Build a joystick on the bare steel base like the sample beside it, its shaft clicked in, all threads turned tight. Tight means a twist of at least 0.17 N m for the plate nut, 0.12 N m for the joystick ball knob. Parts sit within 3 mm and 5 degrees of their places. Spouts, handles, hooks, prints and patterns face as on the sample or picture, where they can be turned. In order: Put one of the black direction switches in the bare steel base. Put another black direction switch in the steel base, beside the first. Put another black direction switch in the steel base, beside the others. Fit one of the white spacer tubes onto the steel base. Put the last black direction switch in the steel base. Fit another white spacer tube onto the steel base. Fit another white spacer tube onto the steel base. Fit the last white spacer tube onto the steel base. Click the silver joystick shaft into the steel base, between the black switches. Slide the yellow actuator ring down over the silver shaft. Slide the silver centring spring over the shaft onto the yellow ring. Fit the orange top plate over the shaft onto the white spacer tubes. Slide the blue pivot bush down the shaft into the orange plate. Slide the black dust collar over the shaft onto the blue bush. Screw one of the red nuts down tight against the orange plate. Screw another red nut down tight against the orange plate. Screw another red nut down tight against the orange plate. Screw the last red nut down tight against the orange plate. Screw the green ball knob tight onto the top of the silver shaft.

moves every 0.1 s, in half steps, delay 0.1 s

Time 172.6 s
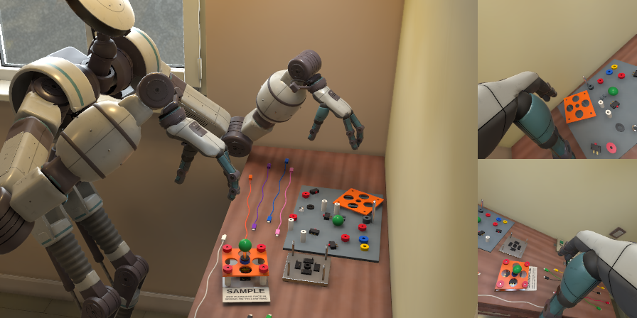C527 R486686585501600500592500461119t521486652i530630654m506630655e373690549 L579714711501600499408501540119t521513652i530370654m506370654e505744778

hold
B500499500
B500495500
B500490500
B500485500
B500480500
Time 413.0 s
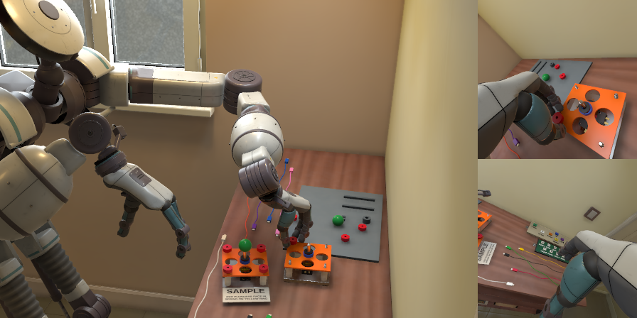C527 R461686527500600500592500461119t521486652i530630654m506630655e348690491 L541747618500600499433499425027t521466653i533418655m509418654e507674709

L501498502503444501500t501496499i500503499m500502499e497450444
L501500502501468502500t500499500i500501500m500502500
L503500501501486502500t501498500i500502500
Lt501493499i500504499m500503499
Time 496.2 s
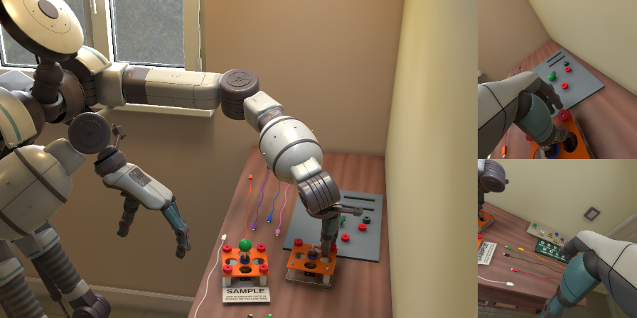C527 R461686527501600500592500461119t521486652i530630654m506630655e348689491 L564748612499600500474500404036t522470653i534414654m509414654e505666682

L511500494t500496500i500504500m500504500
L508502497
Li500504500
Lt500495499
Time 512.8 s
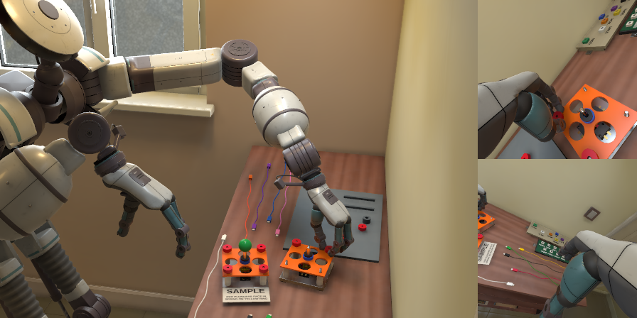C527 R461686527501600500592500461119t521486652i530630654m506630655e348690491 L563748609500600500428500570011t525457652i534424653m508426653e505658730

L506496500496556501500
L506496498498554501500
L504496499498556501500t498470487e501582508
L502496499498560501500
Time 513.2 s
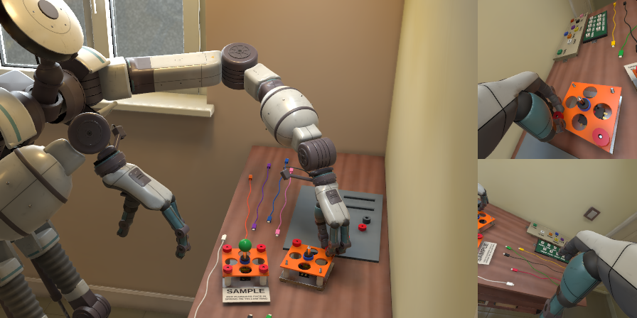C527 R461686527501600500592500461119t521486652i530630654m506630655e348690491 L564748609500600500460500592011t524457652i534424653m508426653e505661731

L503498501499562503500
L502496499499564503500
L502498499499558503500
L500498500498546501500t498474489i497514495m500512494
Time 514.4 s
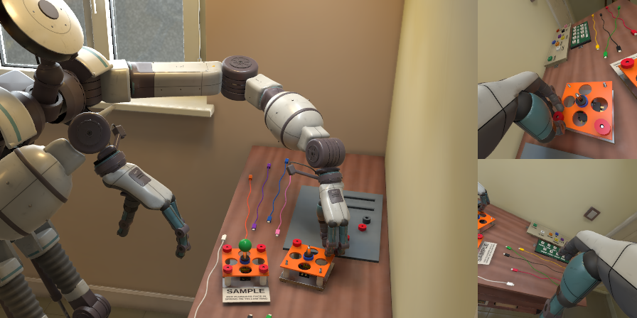C527 R461686527501600500592500461119t521486652i530630654m506630655e348690491 L564747609499600498467501595018t523460652i535421654m508422654e505671732

L497502499500442500500m500498499e499474504
L498504501500438500500i499500500e501500502
L498502501502436499500i500502500m500500499
L500498500501432497500m500501500
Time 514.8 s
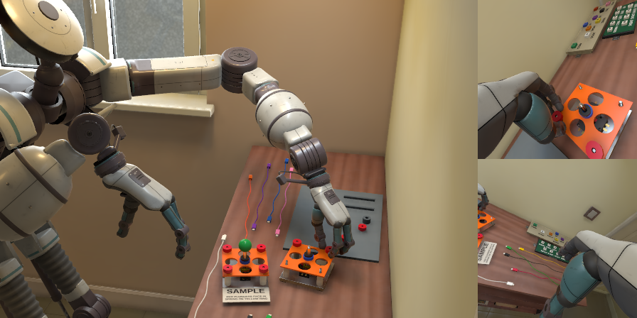C527 R461686527501600500592500461119t521486652i530630654m506630655e349690491 L563748609499600499432500573022t523461652i534419654m508420653e505665733

L497500499501428497500t500502500i500501500m500500501
L497500497502422499500e509496452
L499500496502416499500
L499500498504410499500i499501500e511498418
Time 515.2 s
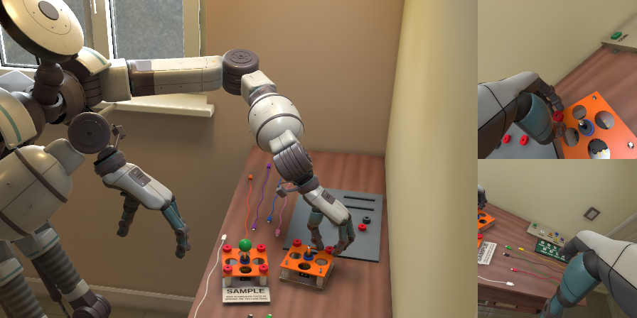C527 R461686527501600500592500461119t521486652i530630654m506630655e349690491 L563747608499600499405500531023t523463652i534419654m508420654e506665727

L497504499504406499500
L499500496504404499500t500501501m501500500e507506398
L499502496504404501500e503506389
L499500496504404501500e498500386
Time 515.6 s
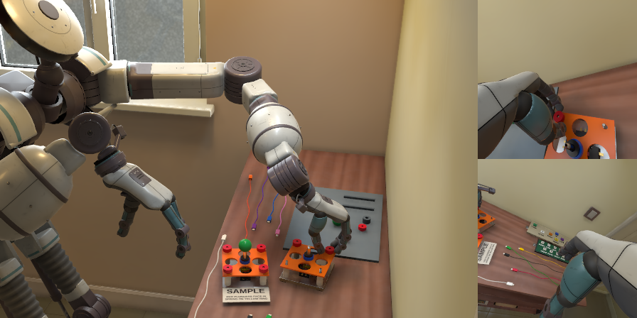C527 R461686527500600500592500461119t521486652i530630654m506630655e349690491 L563748608500600499406500467024t523464652i534420654m508420654e507666711

L499502496504406501500t499501500i500499500m500499500
L499500498504412501500t499501500e490520400
L499502498503424501500m501499500
L500502500503442501500t499496500i500501500m501501500
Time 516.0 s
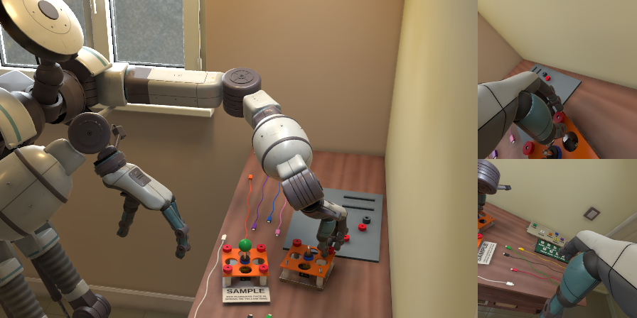C527 R461686527500600500592500461119t521486652i530630654m506630655e349690491 L564748608500600500443500418025t522465653i534419654m508419654e507668691

L498506501503462501500t499499501m501501501
L498502501503482501500t500495499m500501500
Lt500501500
hold
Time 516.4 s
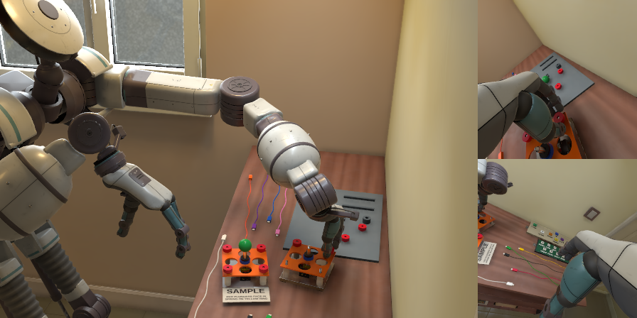C527 R461686527501600500592500461119t521486652i530630654m506630655e348690491 L564748608499600501464501407022t521463653i534420654m509420654e505671682

Lm500500501
Lt500503501
L499500498500510500500t500502501i500503501m500503501
L501498497500526500500m500505500
L501498497500548500500t500501500i500504500m500506499e508478546
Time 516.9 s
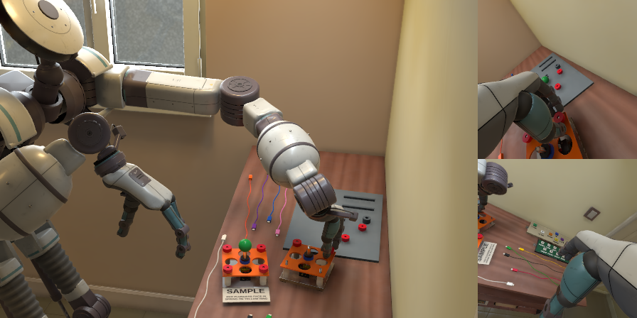C527 R461686527501600500592500461119t521486652i530630654m506630655e348690491 L564748608499600501459501409022t522464653i534421655m509421655e505671683

L500498500500566500500i500501500m500506500
L499498503498582501500t500492498i499505498m500503498e511466585
L497498503498590501500t501479494i498511496m499508496
L499498503498594501500t503468489i498517494m499513493e503474605
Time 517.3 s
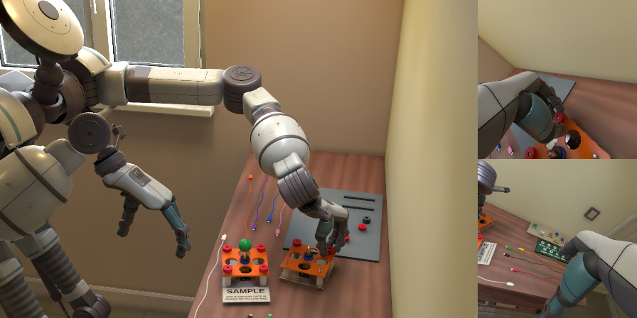C527 R461686527501600500592500461119t521486652i530630654m506630655e348690491 L564748608500600501422501438016t522462653i534423655m509427654e507667694

L499498503498594501500t504465486i497519493m499515492
L499498504498582501500i497520493m499515493e496486592
L501498504496566501500m499516492
L501498504496556501500
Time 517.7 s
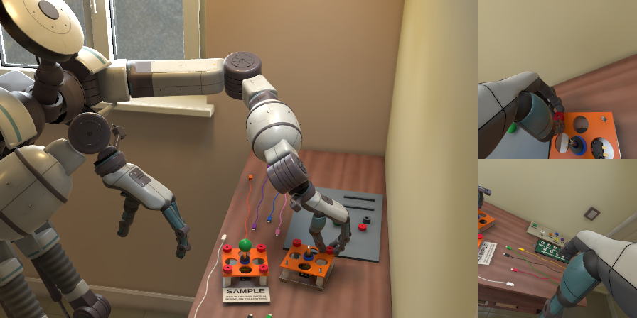C527 R461686527501600500592500461119t521486652i530630654m506630655e348690491 L563748608501600501400501494011t522458652i534424655m509427653e507663713

L501498502498554501500t504469487m499515493e493498553
L501498502498554501500t504470488i496519493m499514494
L501498502498554501500t503472489i496518494m499513494
L501498502498554501500t503473489e493502541
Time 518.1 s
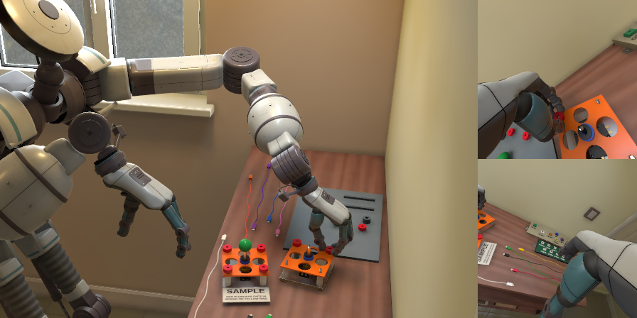C527 R461686527501600500592500461119t521486652i530630654m506630655e348690491 L564748608501600500405501532011t522458652i535424655m509428653e506662724

L501498502498554501500t503474490i496517494m499512494
L501498502499554503500t503475491m499511495
L501498502499554503500t503476491i497516494e497502520
L501498502499554503500t502477491
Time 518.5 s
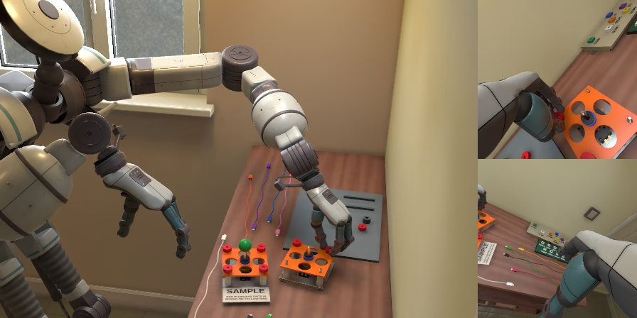C527 R461686527501600500592500461119t521486652i530630654m506630655e348690491 L564747609501600500424501565012t522458652i534424655m509428654e505663731

L500498500499554503500t502477492
L502498499499554503500
L500498500499554503500t503476491
L500498500499556503500e500538494
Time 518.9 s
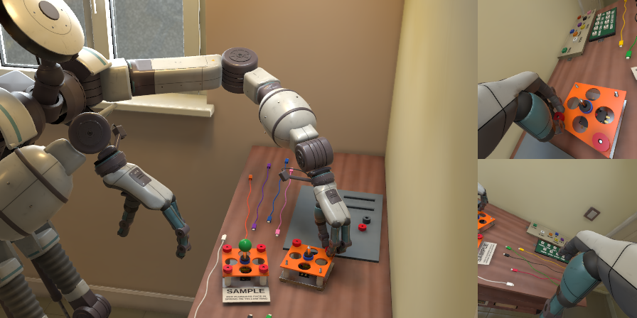C527 R461686527501600500592500461119t521486652i530630654m506630655e349690491 L564747609501600499454501589012t521458652i535425655m509428654e504665733

L500498500501556502500
L500498500500556500500
L500500500500554500500
L498500501500538500500
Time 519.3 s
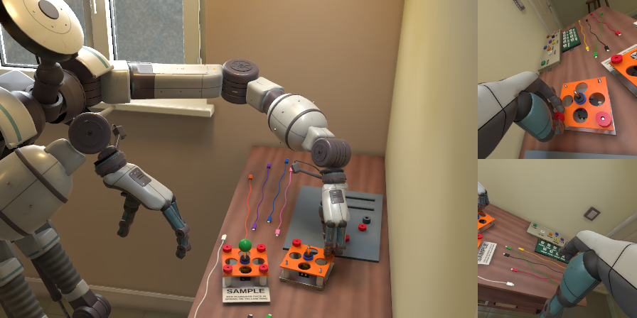C527 R461686527500600500592500461119t521486652i530630654m506630655e348690491 L565747609500600498491502600012t521458652i535425655m509428654e505674730

hold
L498498501
L498498501501500502500
hold
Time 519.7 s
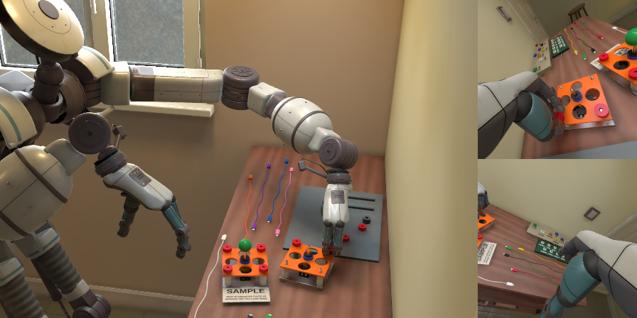C527 R461686527501600500592500461119t521486652i530630654m506630655e348690491 L565747609500600498503502600011t521458652i535425655m509428654e505677727

hold
hold
Lt502484495i497510497m500507497
L498498501500496500500t500497500i500502500m500501500
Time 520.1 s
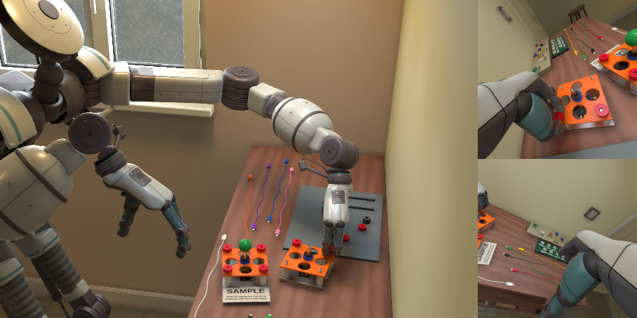C527 R461686527501600500592500461119t521486652i530630654m506630655e348690491 L565747609499600498503502600012t521458652i535425655m509428654e505678727

L497496503497486499500t500501500i500499500m500499500e498486520
L497494503495474498500
L497496503497460499500t501500499i500499499m500499499
L498496501503448501500t501501499
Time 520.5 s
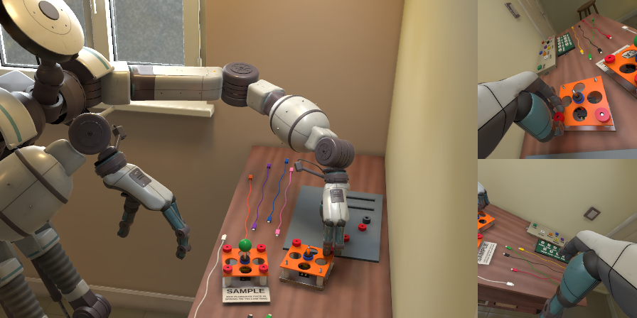C527 R461686527501600500592500461119t521486652i530630654m506630655e348690491 L564747609500600496491504600016t521461653i535423655m509425654e505676730

L499498498504440501500t501504500i500496500m500498499e499436509
L499498498504438499500t500507501i499494500m500494500
L498500501502440499500m500493500
L496502501500442500500t500503501i499498500e499482503
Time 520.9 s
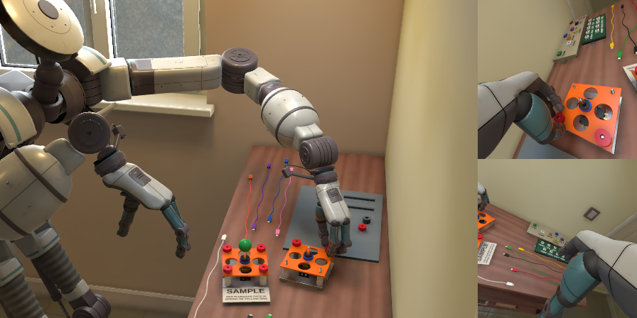C527 R461686527501600500592500461119t521486652i530630654m506630655e348690491 L564747608500600499453501588025t521465653i535418655m509420654e505665732

L500502500499440498500m500499500
L499500498499438498500
L499500498501434497500t500499500
L499500496501430497500
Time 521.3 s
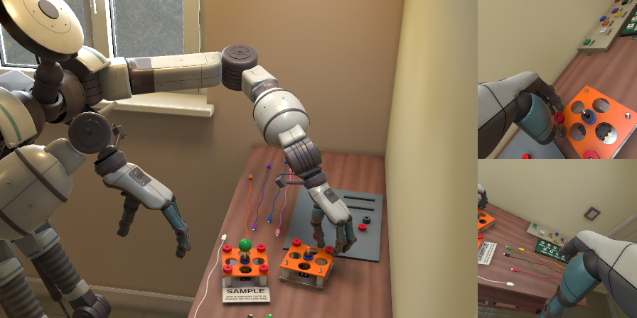C527 R461686527500600500592500461119t521486652i530630654m506630655e348690491 L564747609499600499421500561029t521467653i534418655m509418654e505662731

L499500496501422497500
L499500496502416499500e511500435
L499500496502414499500
L501500496504412499500e509498410
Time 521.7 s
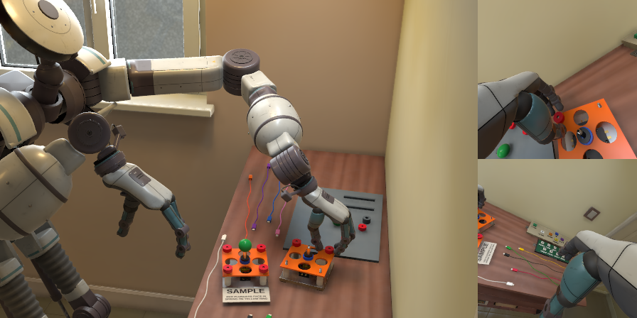C527 R461686527501600500592500461119t521486652i530630654m506630655e348690491 L563747608499600499401499511028t521466653i534418655m509418654e506663723

L501498496504412499500
L501498496504412499500e503508399
L501500496504412499500e498504397
L501500497504412499500e495504394
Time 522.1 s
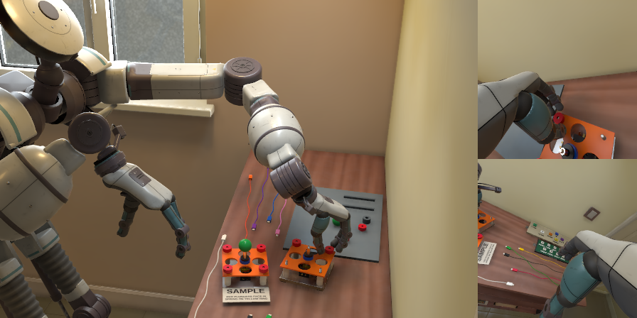C527 R461686527500600500592500461119t521486652i530630654m506630655e349690491 L564747608499600499412499452028t521466653i534418655m509418654e508665706

L503498497504416499500
L501502497502424499500t500498500i500501500
L502504499502440499500
L503502501503458501500t501493498i499503499m500502499e491512450
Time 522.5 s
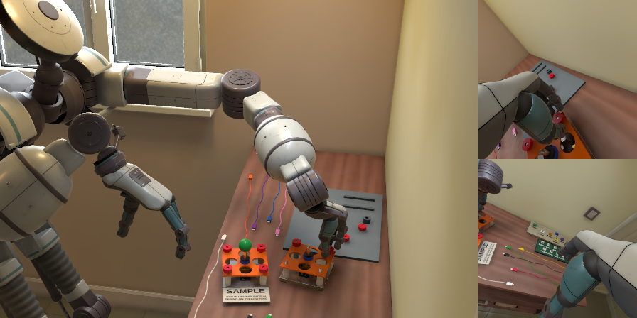C527 R461686527500600500592500461119t521486652i530630654m506630655e349690491 L564747607500600500451500413027t521465653i534418655m509418654e506668688

L501502502503476501500t500499500i500502500m500502501
L500498500t500497499m500501500
Lt500493498i500503499m500502499
Lt500501500i500500501m501500500
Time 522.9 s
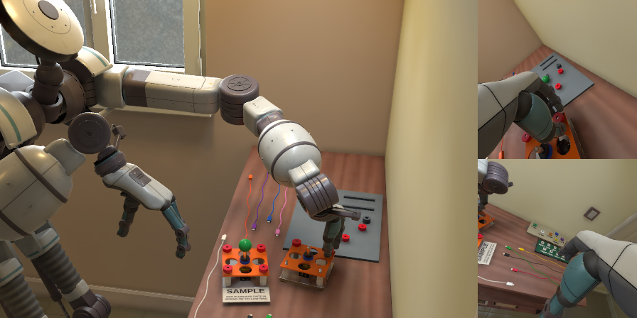C527 R461686527501600500592500461119t521486652i530630654m506630655e348690491 L564748608499600501464500407022t522462653i534420654m509420654e505670681

Lt500503501i500499500m500500501
L501500502500504500500i500501501m500501501
L498500501500514500500i500506500m500504501
L498500501499526498500t500501500i500505500m500505500
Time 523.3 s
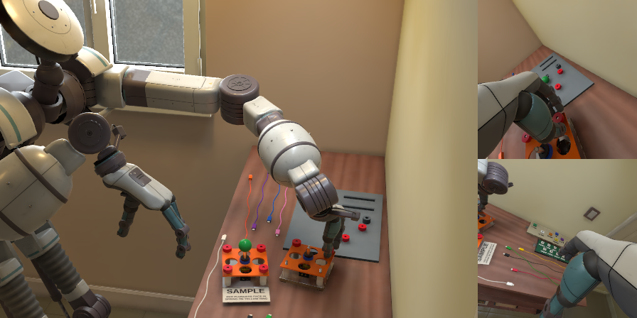C527 R461686527501600500592500461119t521486652i530630654m506630655e348690491 L564748608499600501462501407023t521464653i534421655m509420654e505670681

L498498501499542498500i500506500m500505500
L496500501500550500500t500499500i500502499m500501499
L498500501500554500500t501487497i499508497m500506497e507476555
L498500501498554501500t503473492i497514495m499511495
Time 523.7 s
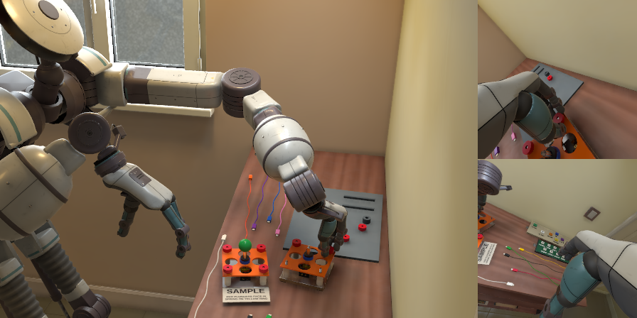C527 R461686527501600500592500461119t521486652i530630654m506630655e348690491 L564748608500600501437501422019t521464653i534425655m509425654e506667689

L498498501498556501500t504463485i496519493m499516492
L498498501498556501500t503468487i497517493m499515493
L499498503500554500500t503468487i497519493m499515493e502484559
L501498502498554501500t503467486i497520492m499516492
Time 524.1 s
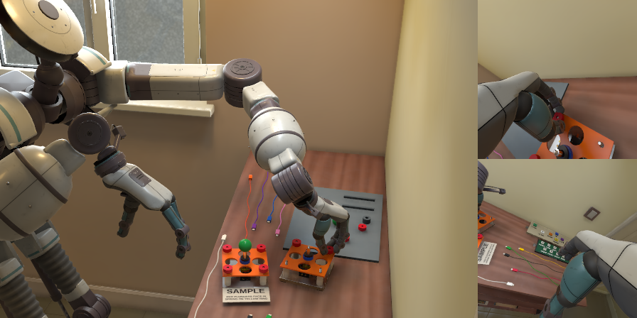C527 R461686527501600500592500461119t521486652i530630654m506630655e348690491 L564748608500600501412501452011t522458652i534426654m509427653e507664700

L501498502498554501500t503468487i496519493m499515493
L501498502498554501500t503470488i496517494e498490560
L501498504500554500500t503472489i496516494m499513494
L501498504498554501500t502473489
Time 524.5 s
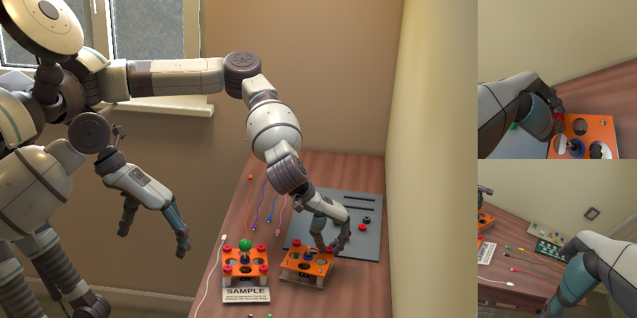C527 R461686527501600500592500461119t521486652i530630654m506630655e348690491 L564748608501600500401501488011t522459652i534427655m508427653e507662712

L501498504498554501500t502474490i497515494m500511495e493498560
L501498504498556501500t501475491
L501498504500556500500t501476491
L501498504499554503500i497514495e493496541
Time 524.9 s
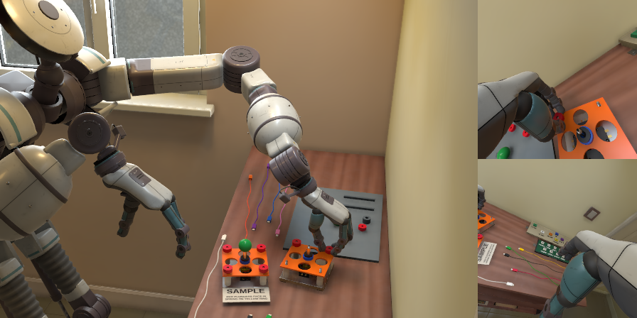C527 R461686527501600500592500461119t521486652i530630654m506630655e348690491 L563748608501600500404501526011t522459652i535427655m509427653e506661722

L503498503499554503500t501477492
L503498503498554501500
L501498502498554501500
L501498502499554503500t500477492m500510496
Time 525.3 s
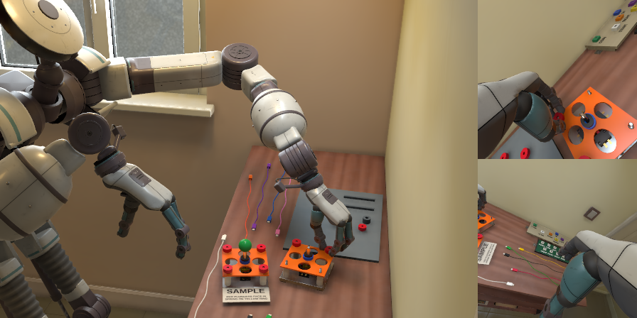C527 R461686527501600500592500461119t521486652i530630654m506630655e348690491 L564747608501600499420501560012t523459653i535426655m509427653e505661729

L503498501501556502500e498504511
L503498501500550500500
L503498501498536501500
L501498502499524503500t498477492
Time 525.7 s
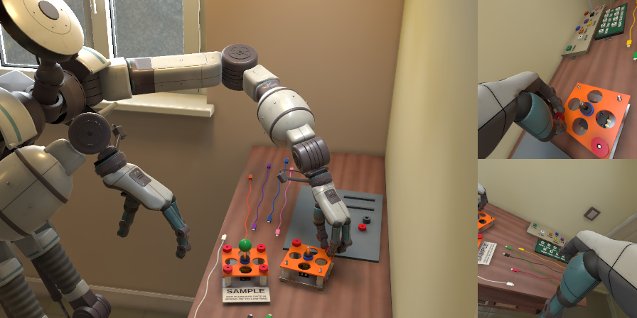C527 R461686527501600500592500461119t521486652i530630654m506630655e348690491 L564747609501600499446501584012t524459653i535426655m509428654e505662732

L501498502499518503500
L500498500500518500500t496478492m499508496e501510497
L500498500500518500500
L500500500500494500500
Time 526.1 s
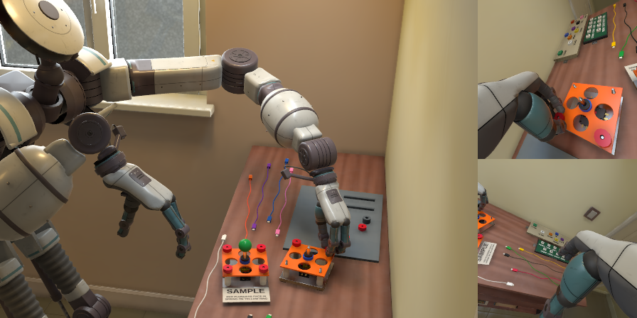C527 R461686527501600500592500461119t521486652i530630654m506630655e348690491 L564747608501600499458502591012t525459653i535426655m509428654e505666733

hold
hold
hold
hold
L500498500500512500500
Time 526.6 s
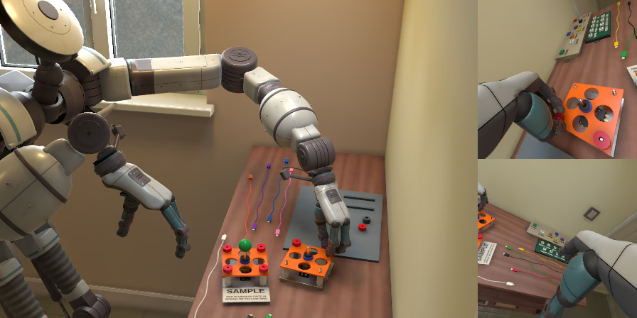C527 R461686527501600500592500461119t521486652i530630654m506630655e348690491 L564747608500600498454502589012t523459653i535426655m508428653e505665732

L500498500500520500500t497477491m500509496
L501500502500526500500
L501498502500526500500
L500498500500526500500
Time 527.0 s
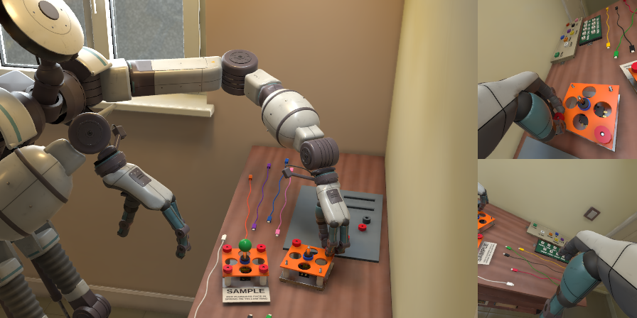C527 R461686527501600500592500461119t521486652i530630654m506630655e349690491 L564747609500600498463502593012t524459653i535426655m508428653e505668732

L500498500501526502500
L500498500501526502500t495476491i497516494
L500500500500526500500
L500498500500526500500
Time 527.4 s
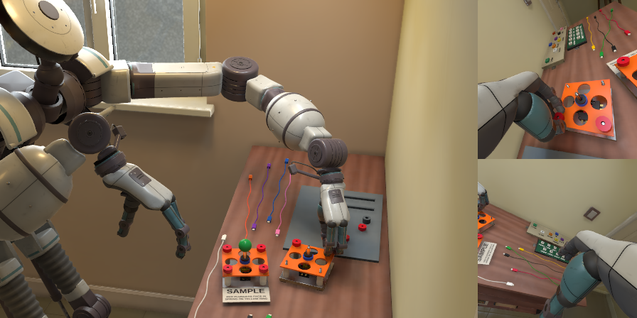C527 R461686527501600500592500461119t521486652i530630654m506630655e348690491 L564747609499600498480502598012t524459652i535426655m508428653e505673731

L500498500500526500500
L500498500500526500500e503512480
L500498500500526500500
hold
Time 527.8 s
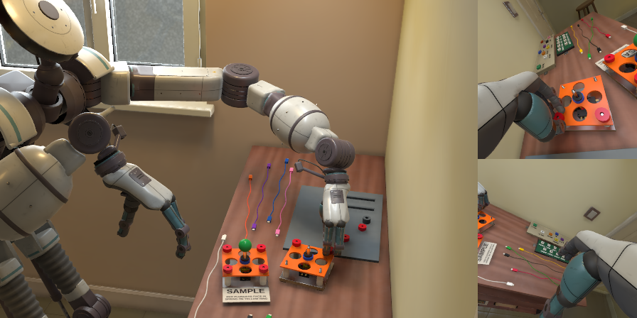C527 R461686527501600500592500461119t521486652i530630654m506630655e348690491 L564747609500600498497502600011t523459652i535426655m508428653e505676728

L500500500500508500500
Lt494477491
L500500500500500500500
hold
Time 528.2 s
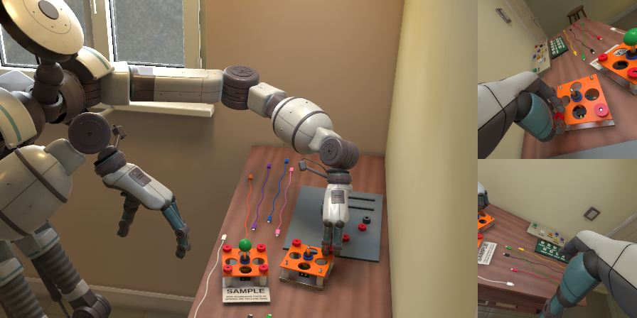C527 R461686527501600500592500461119t521486652i530630654m506630655e348690491 L565747609500600497504503600011t524459652i535426655m508428653e505677727

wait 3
Lt495486496i498509497m500505498
Lt499498500i500502500m500501500
Lt500501500i500499500m500499500
hold
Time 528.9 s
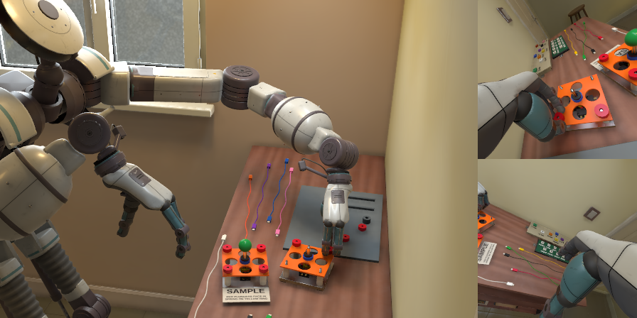C527 R461686527501600500592500461119t521486652i530630654m506630655e348690491 L565747609500600497503503600014t524460653i535425655m508428654e505677727

L498500501t499500499i500499499m500499499
Lt499500500m500498500
Lt499504500i500496500m500495500
Lt498507500i499493500m501491501
Li498493500m501490501
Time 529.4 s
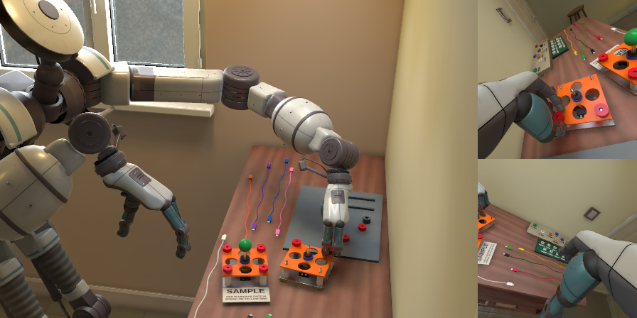C527 R461686527501600500592500461119t521486652i530630654m506630655e348690491 L565747609500600497504503600020t524463653i536422655m508424653e505677727

Lt498503500i498497500
L500498500t499499500i499500500m500498500
L500490500m500501500
L501478502500498500500m500502500
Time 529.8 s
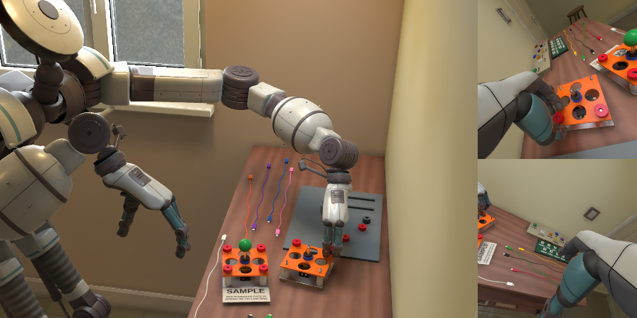C527 R461686527501600500592500461119t521486652i530630654m506630655e348690491 L564747609499600498504502600030t522467653i534417655m509416654e505677727

L501464504500496500500
L505460509500492500500
L510466518500482500500
L515478531501472502500t499503500i500497500m500497500e494470536
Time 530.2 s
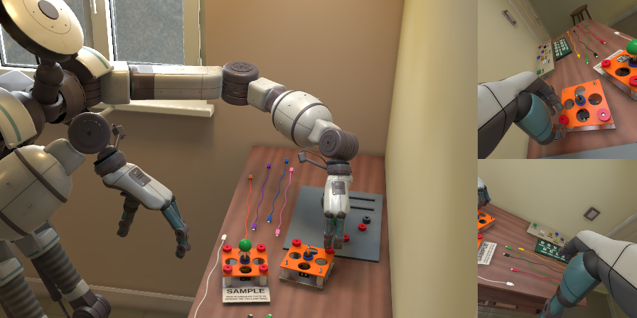C527 R461686527501600500592500461119t521486652i530630654m506630655e348690491 L565740610500600498500502600028t522466653i534417655m509418654e505674728

L522492543501462502500e491468546
L527502552500452500500i500498500e487468553
L532508561500442500500e484466557
L534512567500436500500
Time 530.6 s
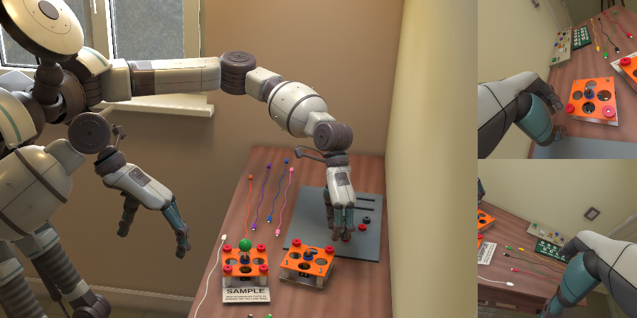C527 R461686527501600500592500461119t521486652i530630654m506630655e348690491 L570739618499600498471502596034t521469653i534415655m509415654e503669737

L535518570502434499500
L534522567502436499500
L531520559502442499500
L526524550500452500500e495488515
